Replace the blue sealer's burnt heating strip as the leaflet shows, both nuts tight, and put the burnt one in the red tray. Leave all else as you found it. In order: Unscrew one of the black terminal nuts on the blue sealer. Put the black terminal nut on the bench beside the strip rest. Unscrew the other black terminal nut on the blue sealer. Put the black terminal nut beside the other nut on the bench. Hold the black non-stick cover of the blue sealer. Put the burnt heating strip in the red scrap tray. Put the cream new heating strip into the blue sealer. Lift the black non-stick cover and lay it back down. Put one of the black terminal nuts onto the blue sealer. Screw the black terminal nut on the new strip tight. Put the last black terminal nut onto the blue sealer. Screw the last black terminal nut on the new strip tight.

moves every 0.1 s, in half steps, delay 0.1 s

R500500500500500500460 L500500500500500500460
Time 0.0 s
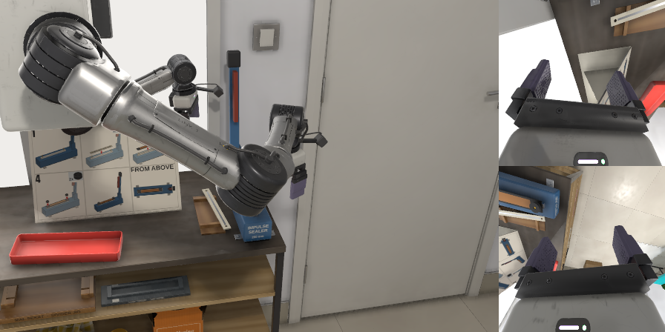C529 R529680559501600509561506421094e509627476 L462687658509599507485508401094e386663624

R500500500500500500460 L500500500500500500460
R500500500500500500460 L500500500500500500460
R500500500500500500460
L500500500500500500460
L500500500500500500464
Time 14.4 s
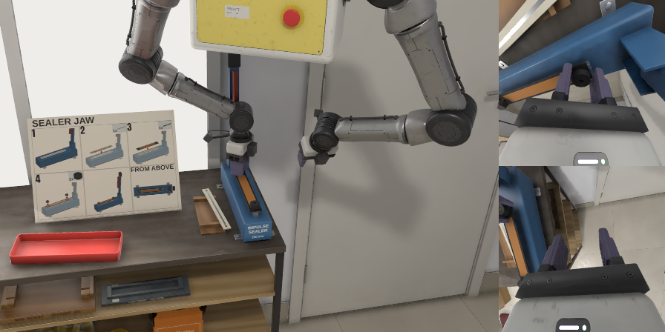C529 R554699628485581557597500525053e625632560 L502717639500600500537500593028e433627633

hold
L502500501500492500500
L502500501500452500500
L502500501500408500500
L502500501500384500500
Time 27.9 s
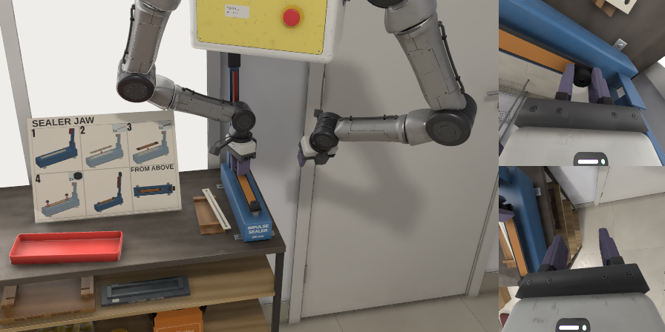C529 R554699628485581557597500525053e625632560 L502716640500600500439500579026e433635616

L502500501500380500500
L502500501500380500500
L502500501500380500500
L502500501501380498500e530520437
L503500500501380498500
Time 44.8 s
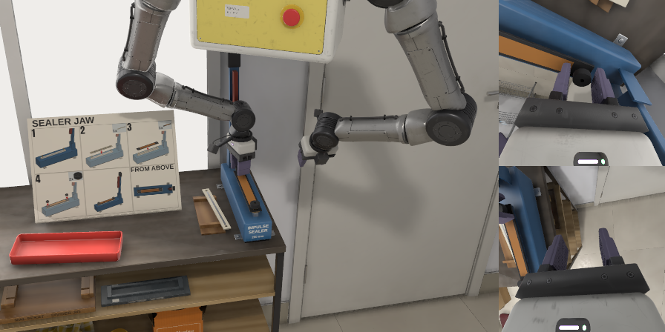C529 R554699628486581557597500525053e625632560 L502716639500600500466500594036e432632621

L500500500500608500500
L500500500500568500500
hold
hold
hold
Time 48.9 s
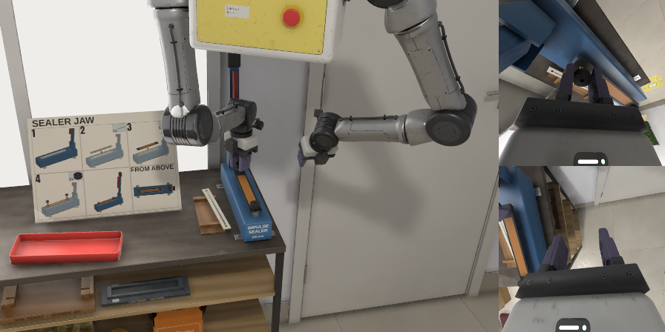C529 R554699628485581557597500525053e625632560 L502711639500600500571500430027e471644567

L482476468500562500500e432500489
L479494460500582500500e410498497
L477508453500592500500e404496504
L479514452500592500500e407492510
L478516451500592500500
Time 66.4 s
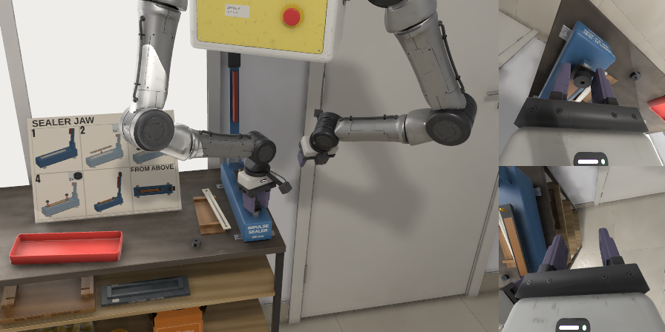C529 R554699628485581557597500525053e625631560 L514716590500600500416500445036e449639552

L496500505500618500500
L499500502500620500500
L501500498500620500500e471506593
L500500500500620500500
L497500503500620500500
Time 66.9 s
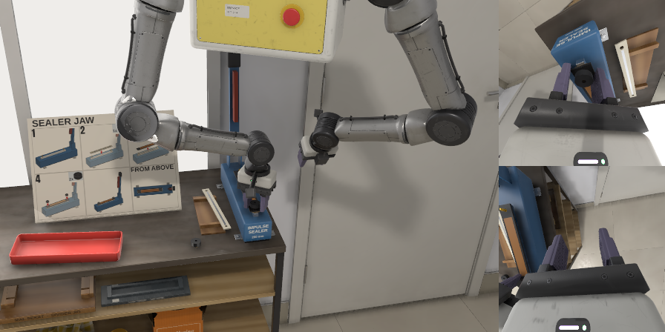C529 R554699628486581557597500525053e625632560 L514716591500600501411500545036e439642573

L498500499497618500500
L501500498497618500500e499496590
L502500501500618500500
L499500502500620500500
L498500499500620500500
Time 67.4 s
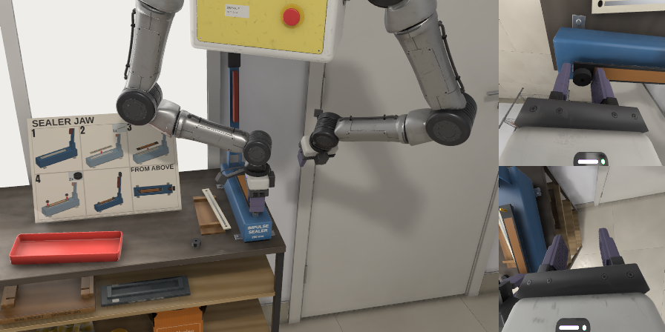C529 R554699628486581557597500525053e624632560 L514716591500600500498500600036e438641596

L500500500500620500500
L502500501500618500500e528484582
L502500501499618502500
L502498501499620502500
L501498498500620500500
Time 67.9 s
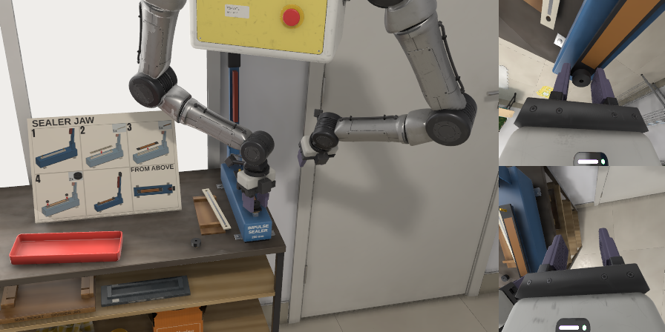C529 R554699628486581557597500525053e625632560 L514716591500600500587500549036e444638617

L500500500500618500500
L500500500499618502500
L499500502499602502500
L500500500498558499500
hold
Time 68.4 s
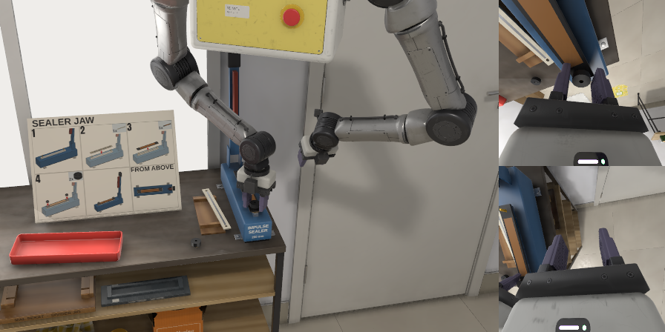C529 R554699628486581557597500525053e625632560 L514716591500600500589500455036e455631633

hold
hold
L502500501500500500480
hold
hold
hold
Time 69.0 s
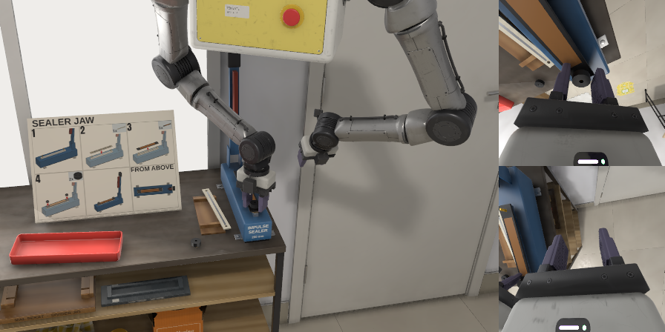C529 R554699628485581557597500525053e625632560 L514716591501600500588499452033e456631634

hold
hold
L501498498500482500500
L501498498500438500500e473514473
L501498498500398500500
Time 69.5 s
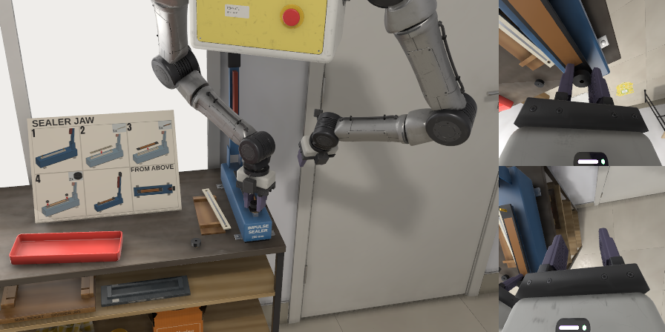C529 R554699628485581557597500525053e625632560 L514716591500600500590500456027e456631634

L501498498500382500500
L501498498500380500500
L503498500500380500500
L503498500500378500500
L503498500500378500500e471518428
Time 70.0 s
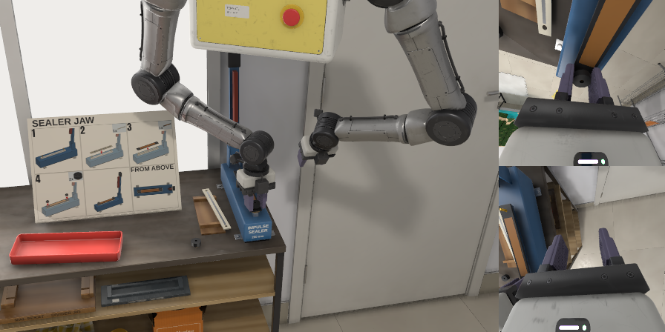C529 R554699628485581557597500525053e625632560 L514716591500600500586500551027e444637618

L503498500498380499500
L503498500498380499500
L503498500498378499500
L503498500500380500500
L503500500498380499500e497506418
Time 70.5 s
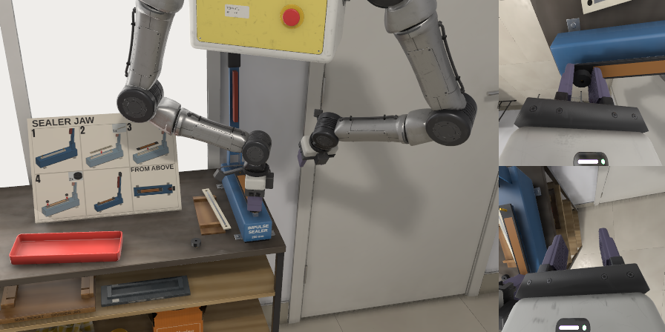C529 R554699628485581557597500525053e625632560 L513716591500600500495500600027e437641597

L504500501498380499500
L504500501498380499500
L504500501500380500500
L504500501500380500500e521496414
L504500501501380498500
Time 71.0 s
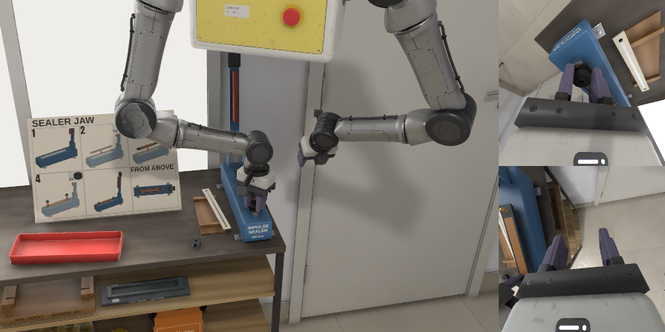C529 R554699628485581557597500525053e625631560 L513716591499600500410500543027e439642575

L504500501501380498500
L504500501501380498500e542488413
L502500501500398500500
L502500501500444500500
L502500501500482500500
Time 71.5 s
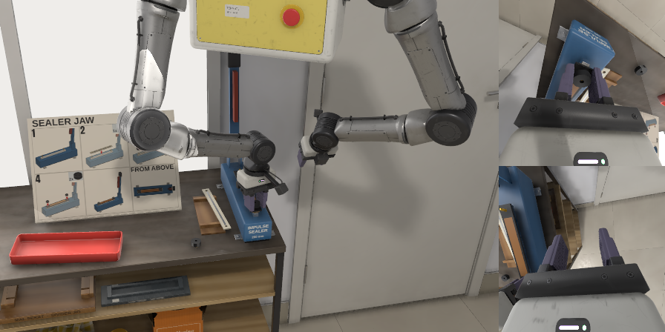C529 R554699628485581557597500525053e625632560 L513716591500600500417499444027e448639553

hold
hold
L502500501500500500510
L502500501500500500509
hold
hold
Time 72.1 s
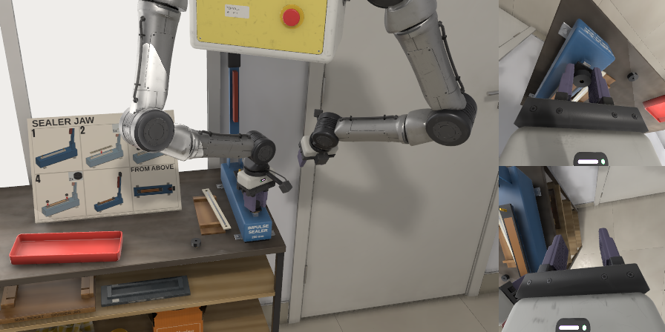C529 R554699628485581557597500525053e625632560 L514716591500600500422499437029e449639552

hold
hold
L501500498500518500500
L501500498501562498500
L499500502500602500500e455514574
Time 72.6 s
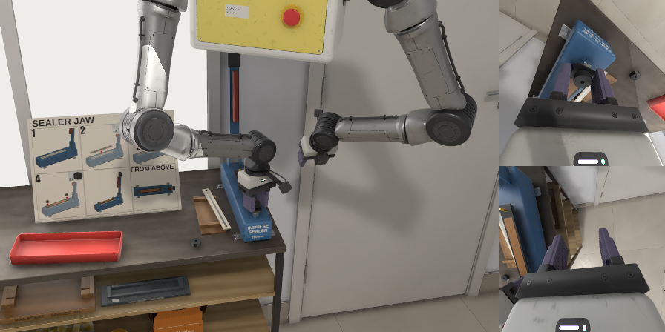C529 R554699628485581557597500525053e625632560 L514716591500600500417500445036e449639552

L497500503500618500500
L499500502500620500500
L500500497500620500500e470506594
L500500500500620500500
L497500503499620502500
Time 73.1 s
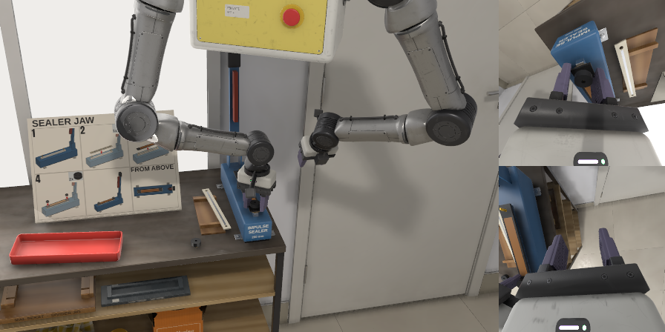C529 R554699628486581557597500525053e625632560 L514716590500600501411500546036e439642573

L500500500497618500500
L500500500497618500500
L502500501500618500500e505492589
L500500500500620500500
L500500500500620500500
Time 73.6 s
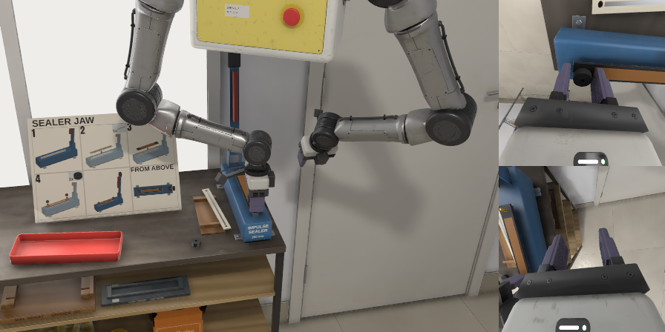C529 R554699628486581557597500525053e624632560 L514716591500600501498499600036e438641596

L500500500499618502500
L500498500499618502500
L502498501498620499500e533480581
L500500500498620499500
L499500502500620500500
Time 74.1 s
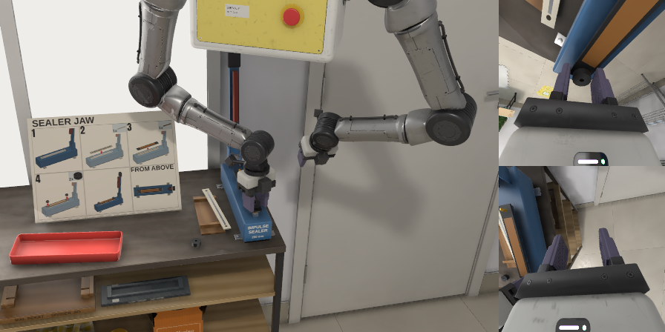C529 R554699628486581557597500525053e624632560 L514716591500600500587500549036e443638617

L500500500500618500500
L503498500499618502500
L500500500499602502500
L500500500500558500500
hold
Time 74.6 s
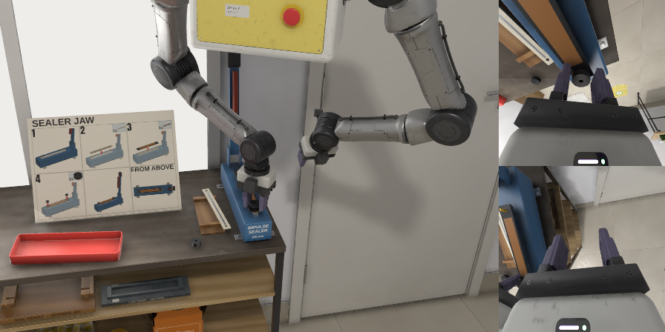C529 R554699628486581557597500525053e624632560 L514716591500600500589500454036e456631633

hold
hold
hold
L500500500500500500480
hold
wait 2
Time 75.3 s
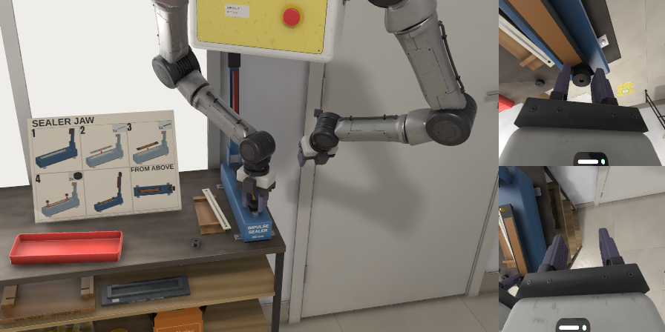C529 R554699628485581557597500525053e625632560 L514716591500600500588500452036e457631634

hold
hold
L500500500500496500500
L502500501500462500500
L502500501500416500500
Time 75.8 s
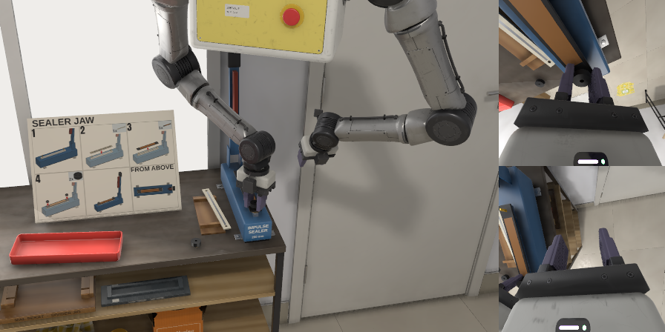C529 R554699628485581557597500525053e625631560 L514716591500600500588500453027e456631634

L502500501500388500500e450526444
L502500501500380500500
L502500501500380500500
L502500501500380500500
L502500501500380500500
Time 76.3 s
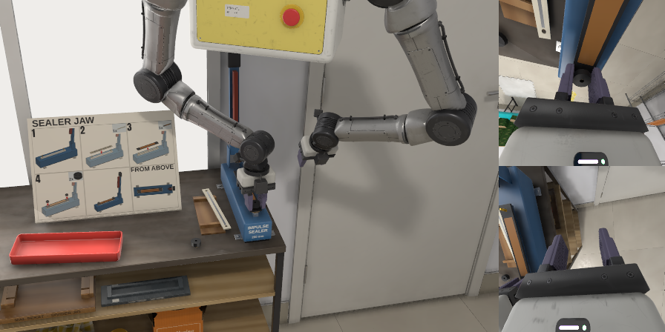C529 R554699628485581557597500525053e625632560 L514716591500600500591500542027e445637620

L502500501500380500500e473516429
L503500500500382500500
L503500500500382500500
L503500500500380500500
L503500500501380498500
